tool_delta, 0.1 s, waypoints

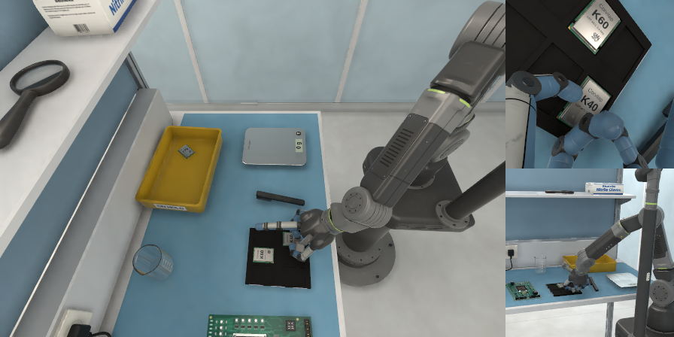R 59 689 229, -56 83 3, 8 2 100, 29, tips 0 -21 134, 115 0 129, 0 24 132, 21 0 95. Camera 1582, -6 82 57, 100 7 0

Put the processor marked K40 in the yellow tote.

R505500492499500499485t500502499i500500500m500497499r500500501
